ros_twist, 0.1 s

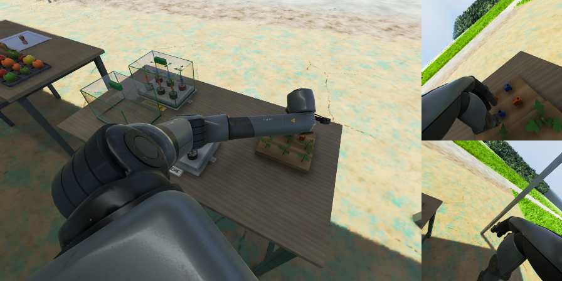R 514 -304 1319, 0 0 -100, 100 0 0, 96, tips 17 -13 122, 29 106 123, 6 107 125, -18 107 121. L 695 278 884, -1 0 -100, -92 -40 1, 18, tips 17 -30 123, 25 -64 125, 6 -64 125, -13 -40 66. Base. Head 52 50. Camera 98 60 1445, 40 50 -77, 78 -62 0

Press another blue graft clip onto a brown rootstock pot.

right_twist: {linear: {x: 0.000, y: 0.000, z: 0.000}, angular: {x: 0.00, y: 0.00, z: 0.00}}
right_gripper: {position: 0.096}
right_thumb: {thumb_x: 0.000, thumb_y: 0.000, thumb_z: 0.000}
right_index: {index_x: 0.000, index_y: 0.000, index_z: 0.000}
right_middle: {middle_x: 0.000, middle_y: 0.000, middle_z: 0.000}
right_ring: {ring_x: 0.000, ring_y: 0.000, ring_z: 0.000}
left_twist: {linear: {x: 0.000, y: -0.001, z: -0.004}, angular: {x: 0.00, y: 0.00, z: 0.00}}
left_gripper: {position: 0.018}
left_thumb: {thumb_x: 0.000, thumb_y: 0.000, thumb_z: 0.000}
left_index: {index_x: 0.000, index_y: 0.000, index_z: 0.000}
left_middle: {middle_x: 0.000, middle_y: 0.000, middle_z: 0.000}
left_ring: {ring_x: 0.000, ring_y: 0.000, ring_z: 0.000}
cmd_vel: {linear: {x: 0.000, y: 0.000}, angular: {z: 0.00}}
head: {pan: 0.00, tilt: 0.00}
